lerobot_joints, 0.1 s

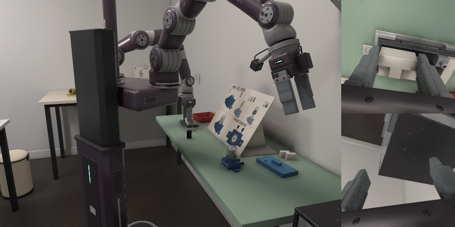R joints 100 33 9 79 0 36 -10, -35 -739 1145, -7 -38 -92, 100 -2 -6, 94. L joints -20 61 9 90 0 19 -10, 462 45 865, 1 0 -100, 50 87 0, 57. Torso joints 812. Base. Camera -666 -948 1284, 68 69 -25, 71 -71 -1
{"right_j1.pos": 99.9, "right_j2.pos": 33.5, "right_j3.pos": 8.9, "right_j4.pos": 78.6, "right_j5.pos": 0.1, "right_j6.pos": 36.2, "right_j7.pos": -9.6, "right_grip.pos": 100, "left_j1.pos": -19.5, "left_j2.pos": 61.5, "left_j3.pos": 8.8, "left_j4.pos": 90.1, "left_j5.pos": 0.0, "left_j6.pos": 19.3, "left_j7.pos": -10.2, "left_grip.pos": 61, "t1.pos": 812.2, "forward.pos": 0.0, "left.pos": 0.0, "turn_left.pos": 0.0}

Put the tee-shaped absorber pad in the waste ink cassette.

{"right_j1.pos": 99.9, "right_j2.pos": 33.5, "right_j3.pos": 8.9, "right_j4.pos": 78.6, "right_j5.pos": 0.1, "right_j6.pos": 36.2, "right_j7.pos": -9.6, "right_grip.pos": 100, "left_j1.pos": -19.3, "left_j2.pos": 61.9, "left_j3.pos": 9.2, "left_j4.pos": 90.1, "left_j5.pos": 1.3, "left_j6.pos": 18.0, "left_j7.pos": -11.6, "left_grip.pos": 57, "t1.pos": 812.2, "forward.pos": 0.0, "left.pos": 0.0, "turn_left.pos": 0.0}
